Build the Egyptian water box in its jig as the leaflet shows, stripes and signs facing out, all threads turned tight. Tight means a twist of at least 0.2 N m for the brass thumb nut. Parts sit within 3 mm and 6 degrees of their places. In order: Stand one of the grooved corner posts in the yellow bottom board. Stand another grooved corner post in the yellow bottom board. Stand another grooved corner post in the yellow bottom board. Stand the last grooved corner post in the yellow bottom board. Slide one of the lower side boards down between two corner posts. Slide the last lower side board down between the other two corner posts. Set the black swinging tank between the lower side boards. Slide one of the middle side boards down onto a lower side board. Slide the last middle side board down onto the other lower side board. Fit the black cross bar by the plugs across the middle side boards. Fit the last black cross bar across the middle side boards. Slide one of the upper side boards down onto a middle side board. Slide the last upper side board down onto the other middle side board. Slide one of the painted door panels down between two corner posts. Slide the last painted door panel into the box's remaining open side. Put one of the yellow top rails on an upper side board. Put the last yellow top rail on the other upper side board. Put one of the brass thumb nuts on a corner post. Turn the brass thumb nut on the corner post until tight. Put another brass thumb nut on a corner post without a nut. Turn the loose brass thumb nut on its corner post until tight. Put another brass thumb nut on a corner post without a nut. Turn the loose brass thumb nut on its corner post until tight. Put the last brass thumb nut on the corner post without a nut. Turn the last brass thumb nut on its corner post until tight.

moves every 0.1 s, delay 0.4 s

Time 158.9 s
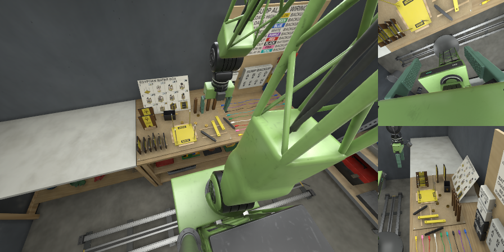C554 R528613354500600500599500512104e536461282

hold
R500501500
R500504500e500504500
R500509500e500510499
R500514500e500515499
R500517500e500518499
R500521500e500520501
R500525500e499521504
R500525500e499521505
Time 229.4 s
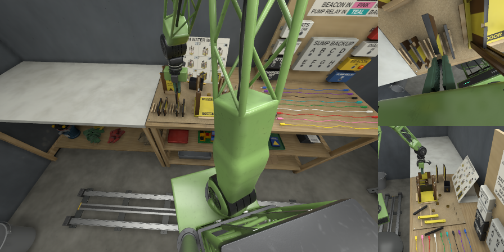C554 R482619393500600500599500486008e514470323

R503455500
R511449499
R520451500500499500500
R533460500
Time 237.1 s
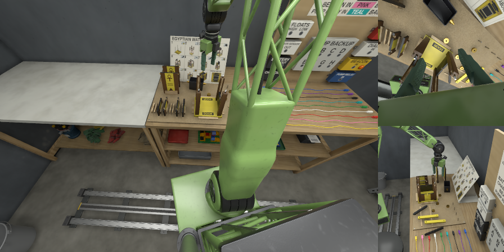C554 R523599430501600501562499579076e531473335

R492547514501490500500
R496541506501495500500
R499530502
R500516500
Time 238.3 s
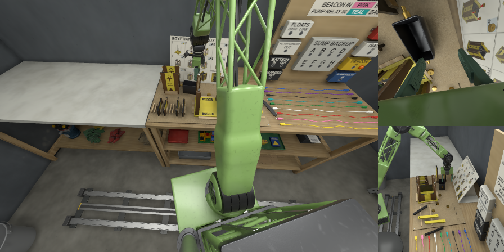C554 R513628448501600503521497598076e524487362

R485491487502499501500
R479490483503499501500
R477495482503499500500
R479504483503499500500
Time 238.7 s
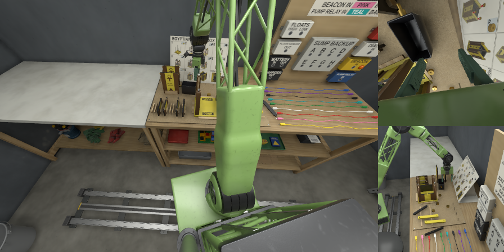C554 R511627447501600503521497598076e524486360

R488510490
R495510495
R499508500
hold
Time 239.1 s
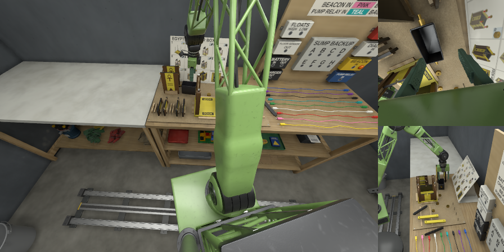C554 R503625440500600507519493598076e520482353

hold
hold
hold
R498505497497499501500
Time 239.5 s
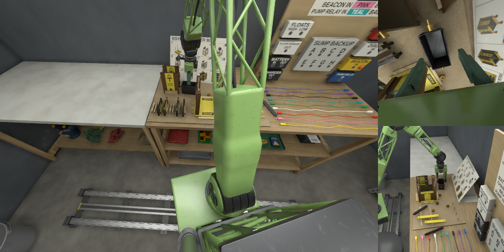C554 R500628438500600508519492598076e519483354

R496512495495499501500
R497523497496499500500
R498529498497500500500
R499526499
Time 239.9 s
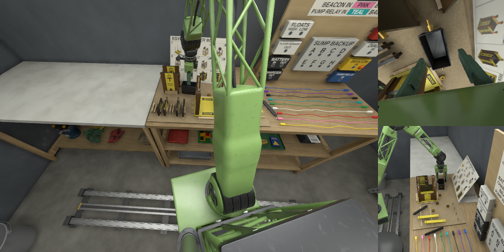C554 R500629438499600506519494598076e519483355

R500519500
R500509500
hold
hold
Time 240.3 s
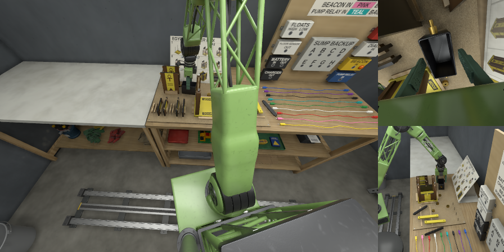C554 R499640437499600501518499598076e517488363

R501499500500500500470
R501500500
hold
hold
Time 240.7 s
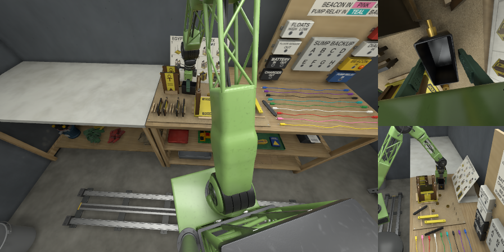C554 R499642437499600502518498598076e516489364

hold
hold
hold
hold
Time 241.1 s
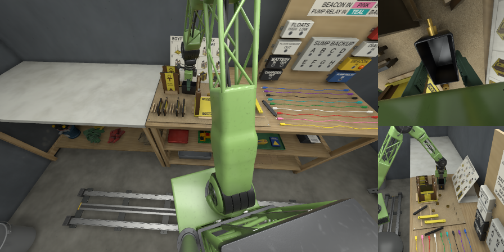C554 R499642437499600502518499598058e516489364

R499492500
R499482500
R500468500
R501458500
R501450499
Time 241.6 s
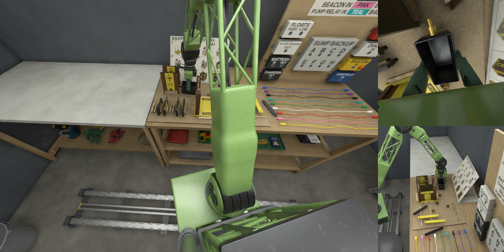C554 R499642437499600502518499598057e516489364

R500447500
R500447500
R500447500
R503448496
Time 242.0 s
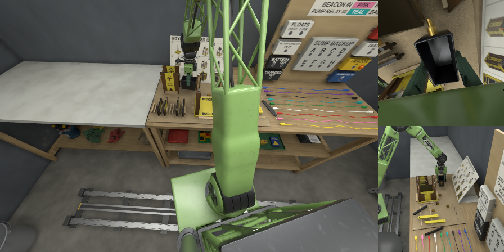C554 R499627437499600502518498598057e519482353

R506450491500499500500
R513455482500498500500
R520463474500497500500
R527475465499497499500
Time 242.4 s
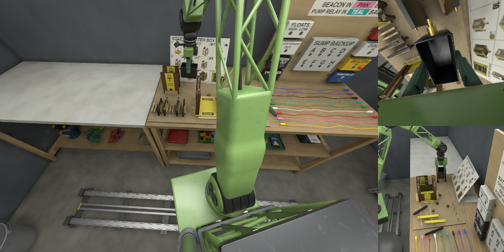C554 R500604436499600502518498598057e522475340

R530487460499497499500
R532496458499496499500
R532501458499496500500
R531511460499496500500
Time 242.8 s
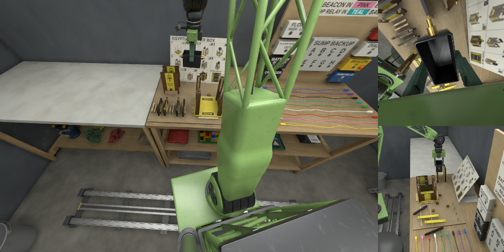C554 R506586427499600502515498599057e528469323

R529520463499497499500
R523532469499497499500
R517541477
R510548487
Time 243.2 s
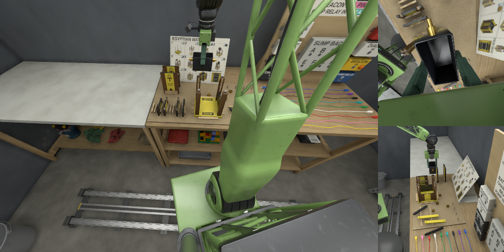C554 R520585409499600501510499600057e533464307

R504550494
R501550499
R500546500
R500534500
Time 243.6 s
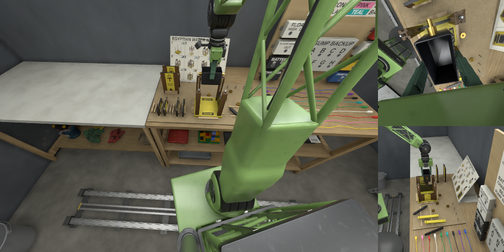C554 R529600397500600500506500600057e535464309

R500522500
R500510500
R500503500
hold
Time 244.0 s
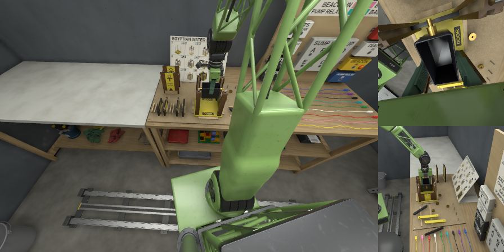C554 R529621396500600500506500600057e534469324

hold
hold
hold
hold
